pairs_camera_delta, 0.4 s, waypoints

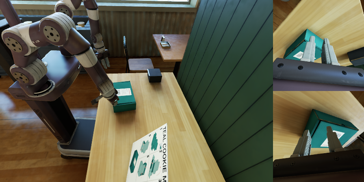R -149 64 809, -1 40 92, -72 -64 27, 40. L -241 -202 1053, 21 81 54, 70 -51 50, 20. Base. Camera 1545, 3 -72 -69

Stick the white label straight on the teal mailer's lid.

R: position x=-7 y=+42 z=-64 rotation rx=-1.7 ry=+2.7 rz=+2.0 | L: position x=+0 y=+0 z=+0 | base forward=+0 left=+0 turn_left=+0.0
